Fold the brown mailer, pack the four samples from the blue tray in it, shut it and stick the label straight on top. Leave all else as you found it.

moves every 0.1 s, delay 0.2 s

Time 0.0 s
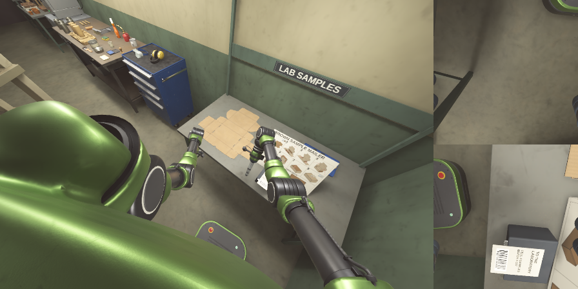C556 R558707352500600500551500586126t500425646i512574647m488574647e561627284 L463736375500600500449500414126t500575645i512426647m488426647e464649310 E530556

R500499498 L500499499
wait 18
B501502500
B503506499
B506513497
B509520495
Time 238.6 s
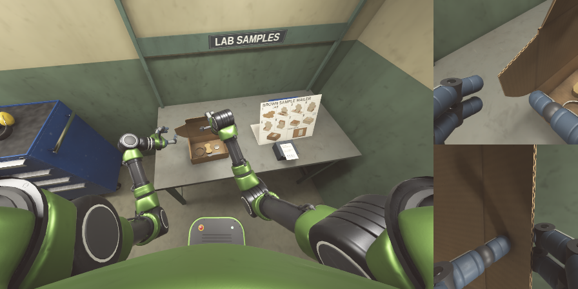C558 R492653387464542583483409538000t500497640i512516645m488511645e542651277 L438666372527551582585527455044t500531646i512470646m488470647e441656258 E500558

R502535496519500508500t500508497m500480490
R501533500520500509500t500509495i500484493
R500531503520500509500
R499529506520500509500t500513493i500487495
R499527509520500509500
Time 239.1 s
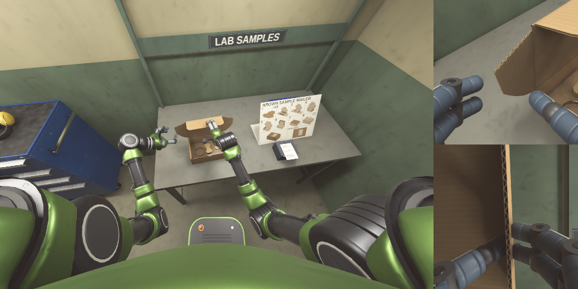C558 R492664385460515590494401514000t500496642i512511644m488511645e550656261 L437666372527551582585527455044t500531646i512470646m488470647e441656259 E500558

R499522508516500508500t500507496i500495498m500489496
R500515504t500501500i500501500m500499500
R501509499t500499500i500502500m500499500
R502504497t500498500i500502500m500500499
R504497491498500500500t500500499i500499499m500497499
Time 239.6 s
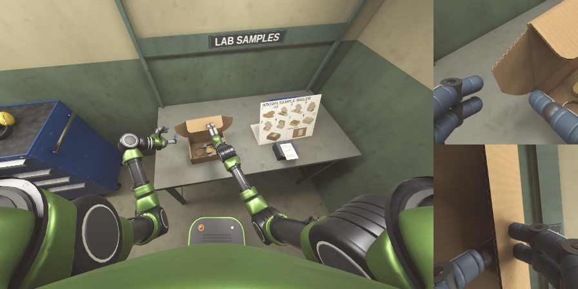C558 R492671388460487591505401488002t500494643i512511645m488514646e552657258 L437666372527551582585527455044t500531646i512470646m488470647e441656259 E500558

R507491482496500498500t500499499i500500499m500498498
R511485473493500497500t500486501i500511500m500507499
R514480466491500496500t500478503i500521501m500516500
R516474463488500495500t500480503i500523501m500518500
R516467462485500493500t500487502i500515501m500514500
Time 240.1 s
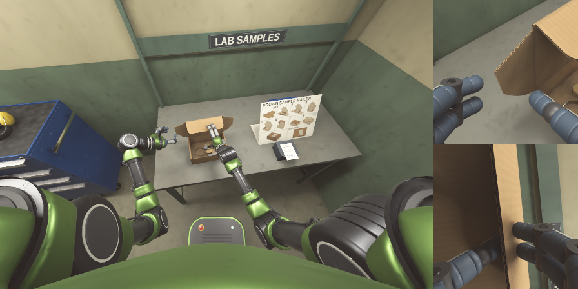C558 R493670384460490591504401491009t500491642i512516645m488518646e554657253 L438666372527551582585527455044t500531646i512470646m488470647e441656258 E500558

R521472469483500496500i500502501
R529487484481500502500i500495500m500498500
R536504500480501509500i500494500m500495500
R538513512480501513500t500499500i500496500
R536515519481502515500
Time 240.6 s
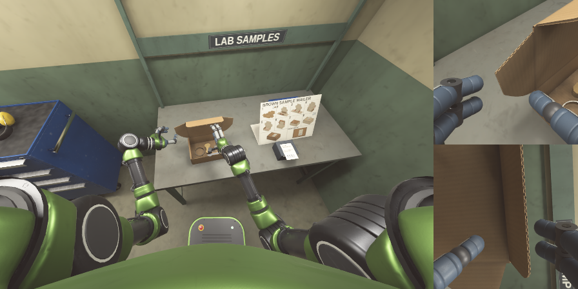C558 R501661371460511591498401511048t500470645i512534647m488536646e557658246 L437666372527551582585527455044t500531646i512470646m488470647e441656258 E500558

R533512522481502515500
R529510522481502515500
R526507521481502515500
R523505520481503515500
R521503519480503515500
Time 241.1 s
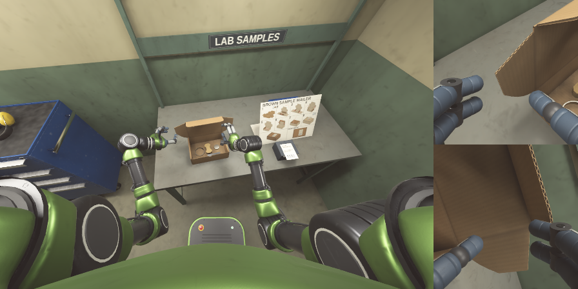C558 R514666378458527586518409538045t500469645i512530646m488531646e556657254 L437666372527551582585527455044t500531646i512470646m488470647e441656258 E500558

R519501518480503515500
R518500517481503515500
R518498517481503516500
R518497516481503516500
R518496515481503516500
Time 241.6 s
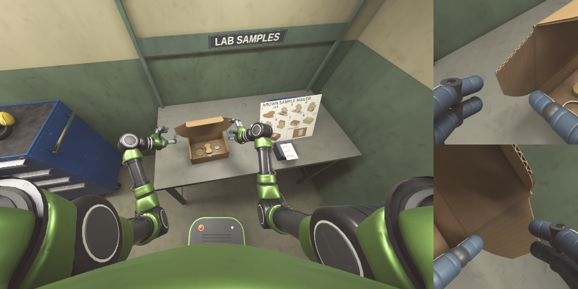C558 R522668385454539580535426557045t500469645i512530646m488531646e557655268 L437666372527551582585527455044t500531646i512470646m488470647e441656258 E500558

R518496515481503515500
R519495514481503515500
R521495513482503515500
R519496510485502513500
R512497506
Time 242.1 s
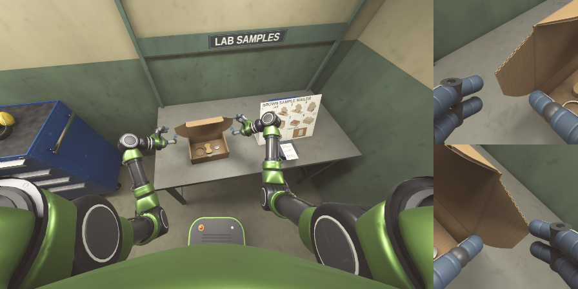C558 R529668392447549569553456572045t500469645i512530646m488531646e561650282 L437666371527551582585527455044t500531646i512470646m488470647e441656258 E500558

R505498502495501504500
hold
hold
hold
R495505506502500500500 L502506509501500501500
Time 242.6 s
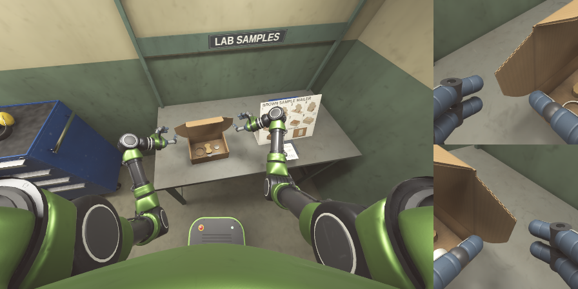C558 R534667394442552563559473576045t500469645i512530646m488531646e564647288 L437666371527551582585527455044t500531646i512470646m488470647e441656258 E500558

R491512513503500501500 L503513519502500501500
R486517517504500501500 L506518526
R484518518 L507520528502500501500
R481516515502500500500 L509518526
R481514512t500504500i500496500m500497500 L512516522t500495500i500504500m500504500
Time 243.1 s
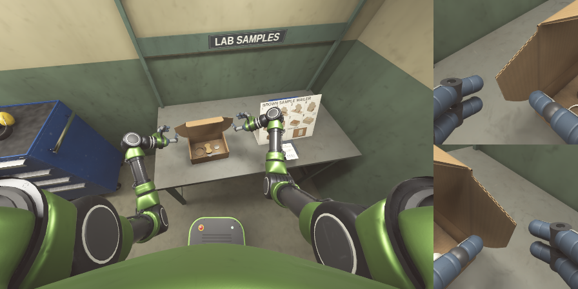C558 R532670398442550564559472576045t500469645i512530646m488531646e563646290 L438669376527550582585528455044t500531646i512470646m488470647e440656260 E500558

R483509507t500505500i500495500m500496500 L513511514t500494500i500505500m500505500
R486505501t500505500 L513505508t500494500
R489501497t500505500i500495500m500496500 L512502503t500494500i500504500m500505500
R490500495t500505500i500495500m500496500 L511500500t500494500i500504500m500505500
R492500493t500505500m500496500 L509500497t500494499i500504500m500505500
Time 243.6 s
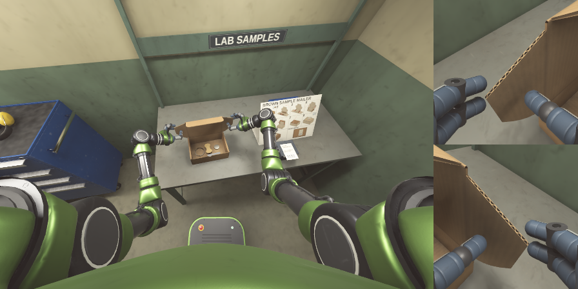C558 R525675403442549565559471575037t500473645i512526646m488528646e561644293 L443675385526549583585529456035t500526646i512474646m488474647e440655265 E500558

R496500493501499500500t500505500i500495500m500496500 L506499495501501499500t500494499i500504500m500505500
R499499492t500505500i500495500m500496500 L504499493t500494500i500504500m500505500
R500499492501498501500t500505500 L504499492i500504500m500505500
R500499492t500505500i500495500m500496500 L504499492501501500500t500496500i500504500m500501500
R500499492500499500500t500505500i500495500m500496500 L504499493t500495500i500504500m500499500
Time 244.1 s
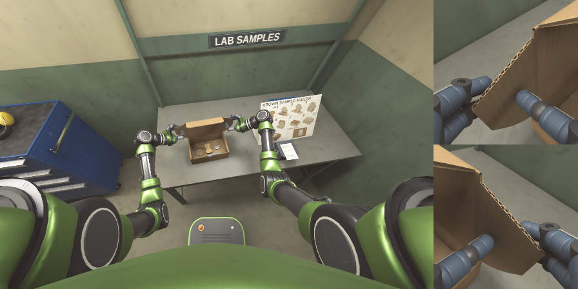C558 R522676401442549565559470575024t500480645i512520646m488523646e560645291 L446675384527549583585529455021t500518645i512479646m488480647e441655264 E500558

R500499492500499499500t500505500 L503500493500501501500t500495500i500504500
R500500492t500505500i500495500m500501500 L503500493500501501500t500495500i500504500
R500499492t500505500i500495500 L503500493t500495500i500504500
R500499493t500505500i500495500 L503499494500501501500t500495500i500504500
R500499495500499500500t500505500i500495500 L502499495t500495500i500504500
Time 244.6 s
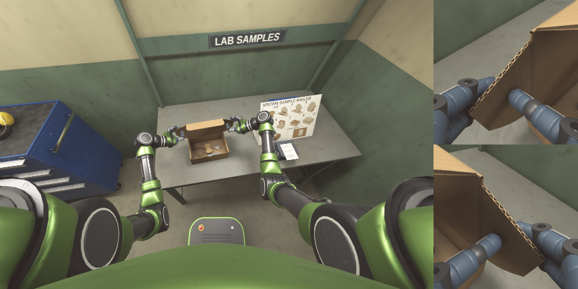C558 R522675398441549564557470576012t500488645i512514646m488520646e560646289 L447675382528548583584530455012t500511646i512485646m488480647e442656261 E500558

Rt500501499i500498499m500499500 Lt500500499i500505500
Rt500504498i500495498m500495499 Lt500497498i500502499m500504499
Rt500508495i500492496m500492498 Lt500491495i500506497m500509497
R500499498t500509495i500492496m500492497 Lt500486494i500509496m500512496
Rt500509496i500492497m500493498 Lt500486493i500510495m500512496
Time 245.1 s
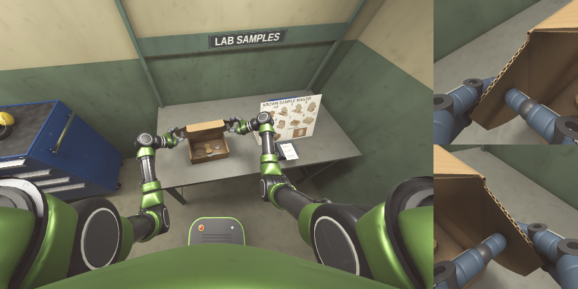C558 R522676396440549563557470577007t500492645i512511647m488521646e560647288 L448676380528549583583530454007t500508645i512489647m488479647e442656260 E500558

Ri500491497
Rt500506498m500495499 Lt500488494i500511495
R500499496499503499500i500491496 L502499498498497499500
R498499491494510498500 L505499494494490498500
R495499486490516498500 L510499490490484497500
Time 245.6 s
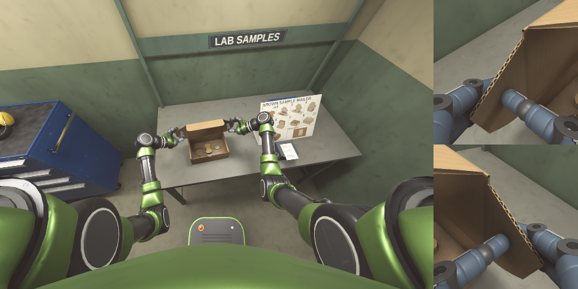C558 R522676396440549563557470577002t500495644i512510647m488518646e560647288 L448676380528549582583530453002t500505644i512489646m488483646e442656260 E500558

R493500483487519500500t500507497i500490496m500494498 L513499487488480495500
R491500483486521502500t500508496i500489495m500492497 L515499488488479493500
R490500484486521504500i500487495m500490497 L516500489490479490500
R489501485487521506500t500507497i500486494 L516501491492479489500t500492496i500511495m500511496
R488502485489521508500 L516501491493479488500
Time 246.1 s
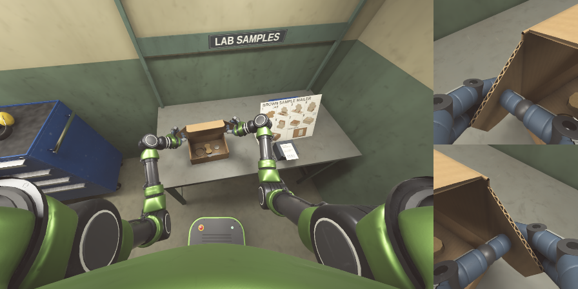C558 R521676392453558567570478568000t500497643i512510646m488518646e558650281 L451676377515558580592521467000t500502643i512489646m488482646e445657255 E500558

R488502486491521510500 L516502492496479487500
R488503486494521513500m500494498 L517503492499479486500
R488505486496521514500 L516504493502479486500t500493497i500513495m500508498
R488505487497521515500 L516505493504479486500
R489508486500519515500 L515507491506481486500
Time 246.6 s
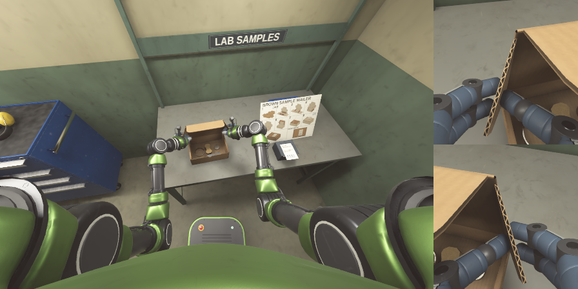C558 R517676387467564569589496546000t500497643i512510646m488514645e556654271 L456677374501564577600504495000t500502643i512489645m488485645e447657248 E500558

R492512483504515514500 L514512488510485488500
R496519478510509513500 L512518482515491491500t500491496m500505498
R500526475515503512500 L510526477519497495500
R503532474519498511500 L507532475522502499500
R504536476522494509500i500487495m500497499 L504536477523506501500
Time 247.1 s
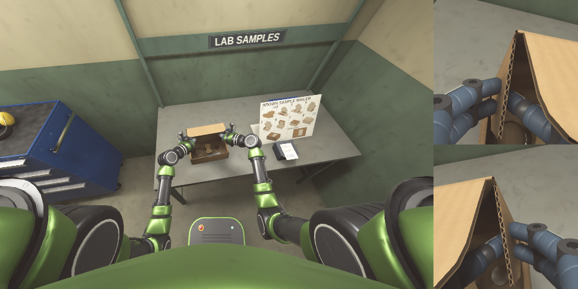C558 R514679383473556578596514524000t500496644i512510646m488514645e556657258 L461679371493556582597485518000t500503644i512489645m488486645e447657236 E500558

R505538481523492507500 L501537480524507503500
R505538485524491506500 L500537484524508505500
R505531490520492504500t500505497i500493497m500499499 L499531488521507506500t500494497i500507498m500502500
R503520494514494501500t500501500i500499500m500499500 L498519493514506505500t500499500i500501500m500501500
R502510498507496499500t500499500i500501500m500501500 L498509497506504504500t500501500i500499500m500499500
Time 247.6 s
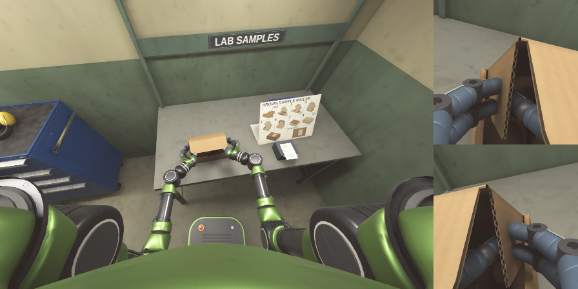C558 R516691374462528588592517535000t500495644i512510646m488513645e557658248 L463691363499528596598482507000t500504645i512489645m488487645e447655225 E500558

R501504499503497497500t500498500i500503501m500502500 L498503499501503504500t500503500i500497500m500497500
R501502500501497496500t500496500i500504500m500504500 L499501499500503504500t500504500i500496500m500496500
R501500500501497496500t500489500i500507500m500508500 L499500499499503504500t500511500i500492500m500492500
R505498494t500488500i500507500m500508501 L499498492t500514501i500490501m500490501
R511495481t500482501i500514501m500516502 L498495478t500512500m500493501
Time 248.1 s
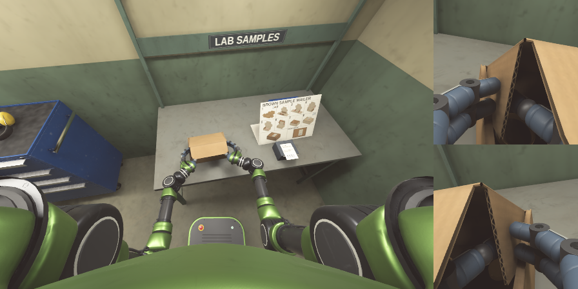C558 R517696372456517588590512542004t500493644i512513646m488515645e557657250 L463696361503517599599488499005t500507645i512486645m488483645e448656226 E500558

R517493468t500484501i500513501m500514502 L498494464i500496501m500498501
R520491459m500509501 L498492455i500501501m500502501
R518492463m500501500 L498492459t500501500i500503500m500505500
R512494476 L499494473
R505497489
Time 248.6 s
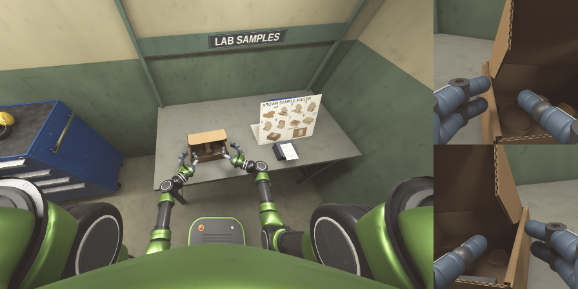C558 R521695364455517587589510544041t500472645i512528647m488532647e557657242 L462695352505518598599490497027t500521645i512477647m488476647e450653218 E500558

Rt500499500 L500499497m500501500
Rm500499500
hold
hold
hold
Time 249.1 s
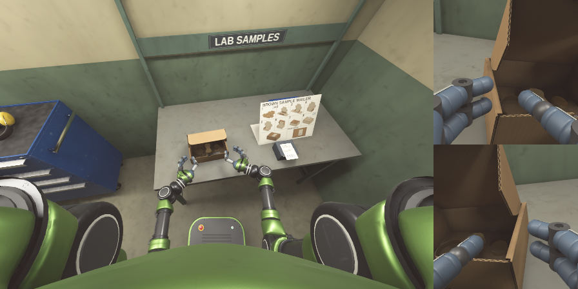C558 R524693359455517588589510544044t500469646i512529647m488531647e556657237 L462693345505518598599490497024t500521645i512480646m488480647e451651212 E500558

L499500498
R500500499
hold
hold
hold
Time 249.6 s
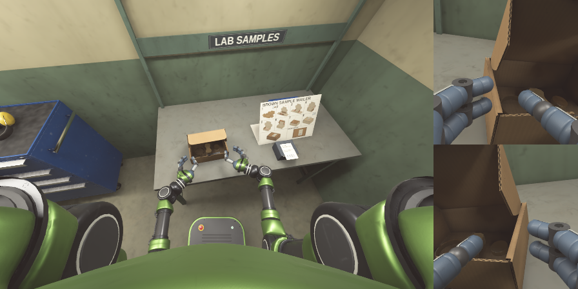C558 R524693359455517588589510544044t500469646i512529647m488530647e556657237 L462693345505517598599490497024t500521645i512480646m488480647e451651212 E500558

R498485499500498492500t500499500i500502500m500501500 L500477500498501499500t500497500i500503500m500503500
R495472499501496486500 L501454500496501499500t500495500i500504500m500505500
R495460497501495480500 L501435495492501498500i500504500m500505500
R495458493502494478500 L501430492489501497500t500495500i500504500m500505500
R496458492501494478500 L503431498485502496500t500495500i500504500m500505500
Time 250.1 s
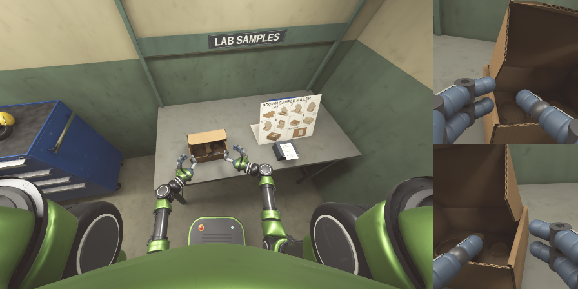C558 R523689359454521586589502546045t500468646i512531647m488531647e556657235 L462685345506520598599489496018t500518645i512482646m488483647e451651210 E500558

R495460492501494478500 L505436511481502495500i500504500m500505500
R493462497501494478500 L507447531478501494500t500495500i500505500m500505500
R490464501501494477500 L509460548477500493500t500495500i500505500m500505500
R486466504501494477500 L510472561477500493500t500495500i500505500m500505500
R482468505501495478500 L511480567476501493500t500495500i500505500m500505500
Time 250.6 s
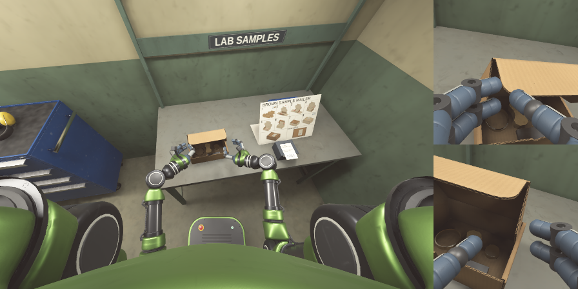C558 R521673357456534583581474553046t500468646i512531647m488531647e557657234 L464661350510542590598483497006t500511645i512488646m488489647e451651212 E500558

R479469505501495478500 L512488569476501493500t500496500i500505500m500505500
R476470505501495478500 L512496568476501493500t500499500i500501500m500501500
R472472506501494478500 L513506566477501493500t500495498i500504499m500504498
R467476509501494478500 L513515563477501492500t500490495i500507497m500508496
R462481514501494478500 L514527558477501492500t500485493i500511495m500512495
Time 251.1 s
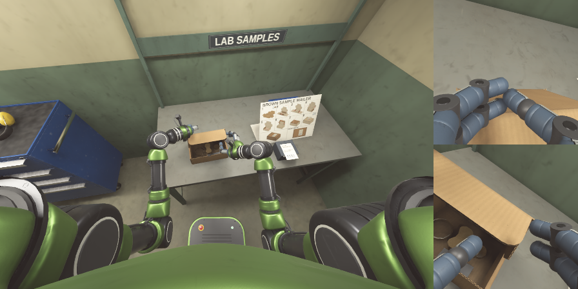C558 R513661358462546580564450558046t500468646i512531647m488531647e558657242 L469656376516568572596473504000t500506645i512494647m488495647e447657252 E500558

R458487518501495478500 L514536553477501492500t500490495i500508496m500509496
R458493520500495478500 L515546546477501493500t500497499i500502499m500504499
R461498520500495479500 L515552540478501493500t500501500i500500501m500501499
R473500514500496484500 L516557536479501494500t500499500i500501500
L516559530481501495500t500499500i500501500
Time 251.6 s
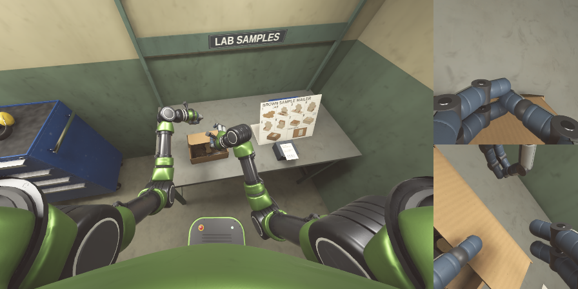C558 R498655365472555578541433562046t500468646i512531647m488531647e551656261 L475669398525585546593466512000t500503644i512496646m488496646e446649283 E500558

L513557517487500497500i500501499
L509553502
L505550491
L503546487
L502533489
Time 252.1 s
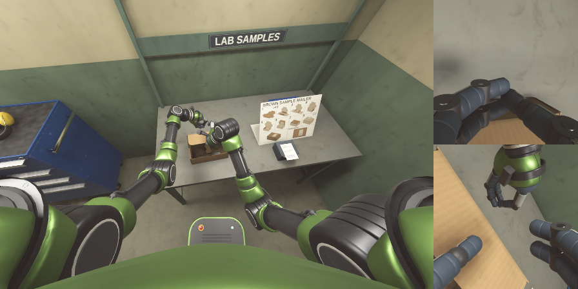C558 R493655367476558578532429563046t500468646i512531647m488531647e545654268 L480692406530591527591464519000t500504645i512495646m488496646e447638301 E500558

L501519493
hold
L500501499500500500500
hold
L500499499
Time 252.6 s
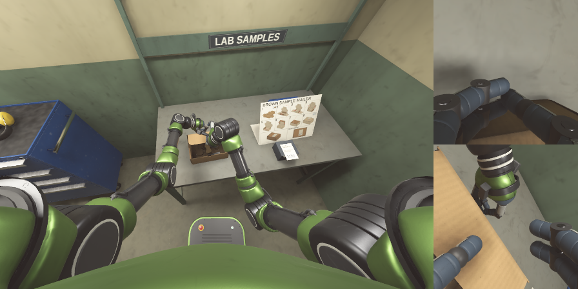C558 R493655367476558578532429563046t500468646i512531647m488531647e545654268 L481703404530591528591464519000t500504645i512495646m488496646e447639300 E500558

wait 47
R500503499 L501502495
R500507498 L501505491
R500510498 L500505491
R500511498499500500500 L500503494
R500516498496499499500
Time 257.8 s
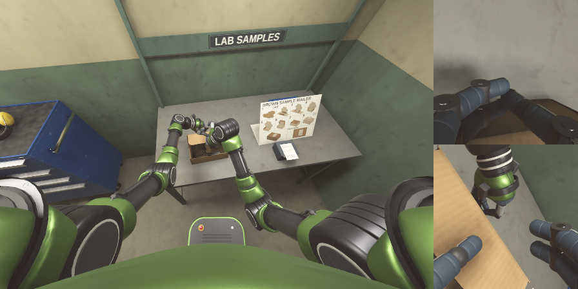C558 R493656367476558578532429563046t500468646i512531647m488531647e546654268 L481703403530591527591464519000t500504645i512495646m488496646e447640299 E500558

R500523499492498499500
R499528503489498498500
R499530506488498498500
R498530508489499497500t500498500
R499530507491499498500
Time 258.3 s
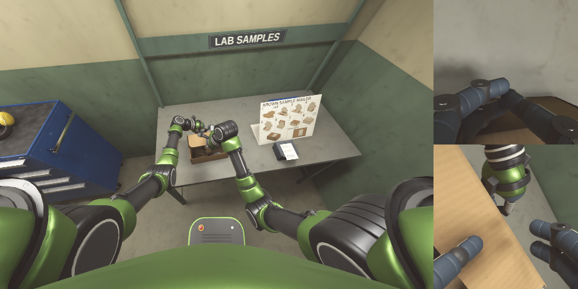C558 R492664367475564573530434568045t500469645i512531647m488531647e546654268 L480705402530591527591464519000t500504645i512495646m488496646e447641298 E500558

R500529500
R502529492500500500500
R503530485506501501500t500498501
R504530482512502502500
R504530482515502503500m500499500
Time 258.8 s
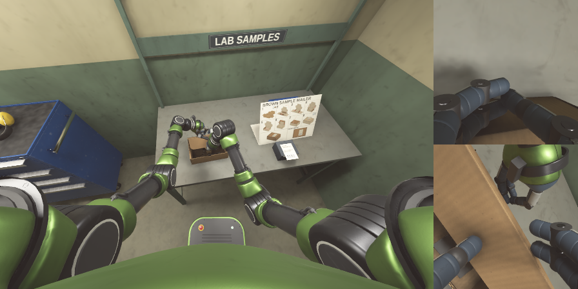C558 R492676369476572565528441576046t500468645i512531647m488532647e545653271 L480705402530591527591464519000t500504645i512495646m488496646e447641298 E500558

R503529483514502503500m500498500
R503524484505500501500
R503518486494499499500
R504511488484498497500t500501500m500496499
R504508488479497496500i500499500m500497499
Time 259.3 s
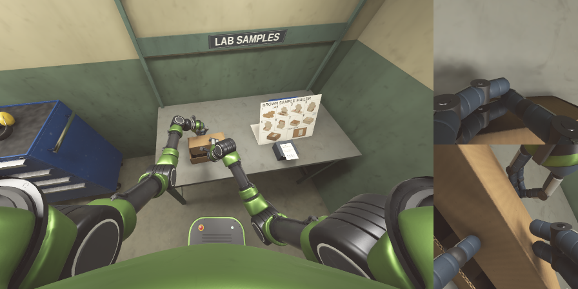C558 R493687362476561575531431566049t500466646i512531647m488533647e551657257 L480705402530591527591464519000t500504645i512495646m488496646e447641299 E500558

R504509488479497496500t500506499i500496499m500495499
R504513486481498496500t500501500i500500499m500496500
R504518487486499497500i500501500
R503521489490499498500m500494499
R502525491494499499500m500493499
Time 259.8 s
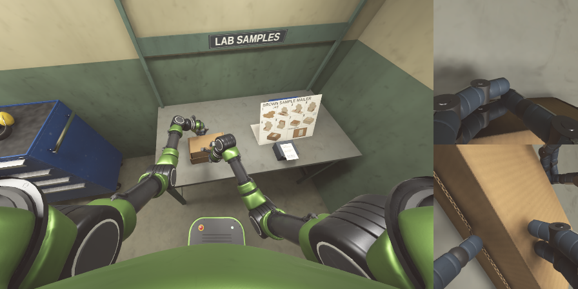C558 R495693357477578557525448581046t500469645i512529646m488535647e549655262 L481705401530591527591464519000t500504645i512495646m488496646e447641298 E500558

R501524494m500492499
R501518496498500500500m500492499
R500508498
R500494499500500500500m500494499
R500482500502500500500
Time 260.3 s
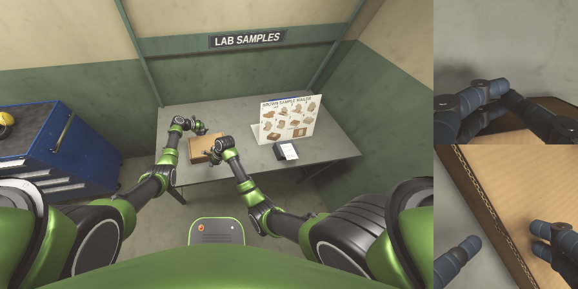C558 R495702354478584550523455586047t500468646i512531647m488532647e549655263 L480705401530591527591464519000t500504645i512495646m488496646e447641298 E500558

R500473502503500501500m500498500
R500471503503501501500m500503501
R500478502m500504501
hold
Rm500502500
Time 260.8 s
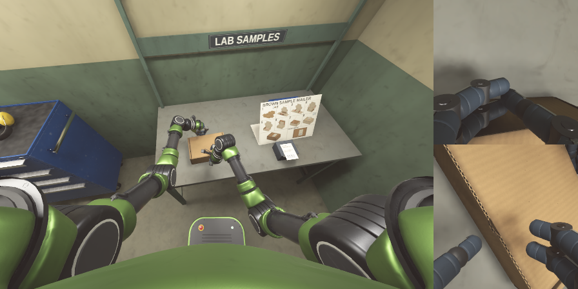C558 R495696354477583551524454585044t500468646i512531647m488527646e548655263 L480705402530591527591464519000t500504645i512495646m488496646e447641298 E500558

hold
R500499499
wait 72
R522500495503499498500t500506500i500495500m500495500 L491486493506497496500
R545500492506498497500 L482473486511494492500
R564501488508498496500t500506500i500495500m500495500 L475463474515492489500
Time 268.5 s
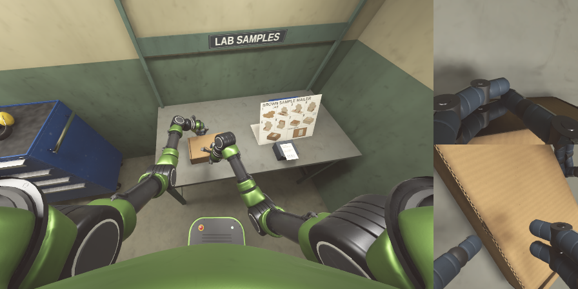C558 R495693355478582552525453585046t500468646i512531647m488531647e548655264 L480705401530591527591464519000t500504645i512495646m488496646e447641298 E500558

R570500487509498495500t500504500i500495500m500495500 L473459465517491488500
R571501486509498495500t500505498i500497499m500497499 L471458462518491488500
R572501487509498494500t500502500i500497500m500498500 L471460465518491489500
R572502488509498494500m500499500 L478470477513494492500
R571502488509498494500 L487483487
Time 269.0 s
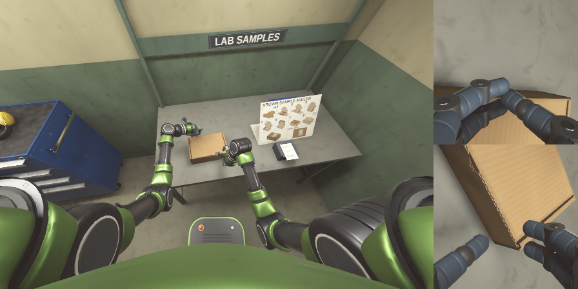C558 R517693351480578559520444581032t500475646i512524646m488524647e555657251 L472692393538580547584449520000t500504645i512495646m488496646e444652277 E500558

R571502488508498494500 L495493496503499498500
R571502488508498495500
R572501488509498495500
R572501488509498495500
R572501487509498494500
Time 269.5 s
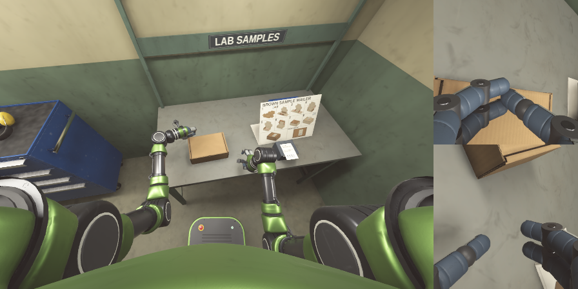C558 R546694347483572567512434574030t500476646i512523647m488523647e557657237 L466684388540571557579441518000t500504645i512495646m488496646e443655267 E500558

R572501487509498494500
R572502487509498494500
R572502488509498494500
R572502488508499494500
R572501489508499494500
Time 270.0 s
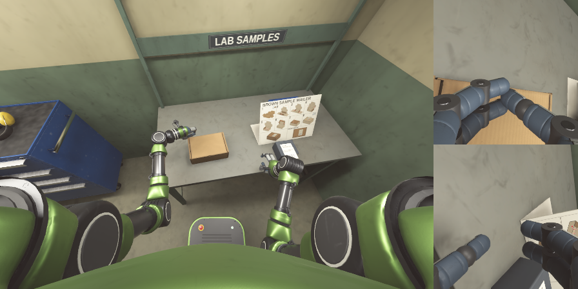C558 R575694342484564575505425565030t500476646i512523647m488523647e552657233 L466684388540571557579441518000t500504645i512495646m488496646e443655267 E500558

R572501488508499494500
R573501488509498494500
R573502488509498494500
R569501489508498495500
R550501491506499496500
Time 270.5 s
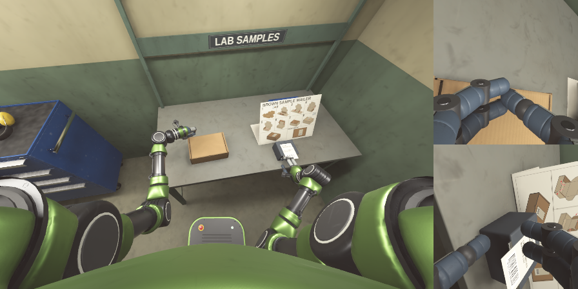C558 R604695338486556582498417556030t500476646i512523647m488523647e552657239 L466684388540571557579441518000t500504645i512495646m488496646e443655267 E500558

hold
R510499497
hold
hold
hold
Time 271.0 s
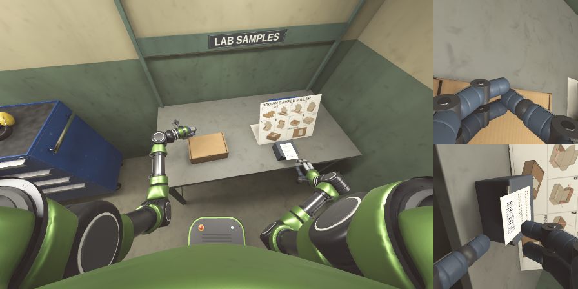C558 R622695335487550586493413549030t500476646i512523647m488523647e558658245 L466684388540571557579441518000t500504645i512495646m488496646e443655267 E500558

L500499499
R500500500
R499500500 L500499500
R499500500
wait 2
R500507508500499500500
R500515516
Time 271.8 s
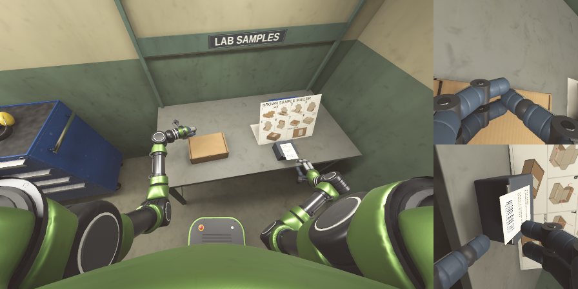C558 R622695335487550586493413549030t500476646i512523647m488523647e558658245 L466684388540571557579441518000t500504645i512495646m488496646e443655267 E500558

R500520522500498500500
R499519523
R498514522
R497508521
R496504520
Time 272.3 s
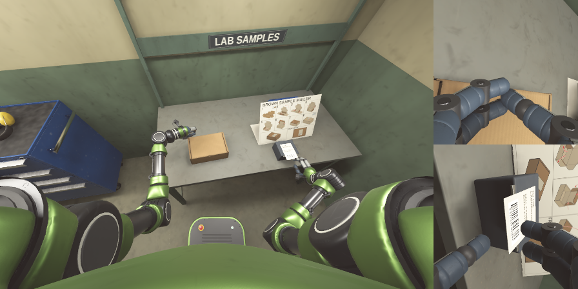C558 R622701341486550585492413549030t500476646i512523647m488523647e561657248 L466684388540571557579441518000t500504645i512495646m488496646e443655267 E500558

R496502519
R497500514
R498500507
hold
Rt500505500i500496500m500496500
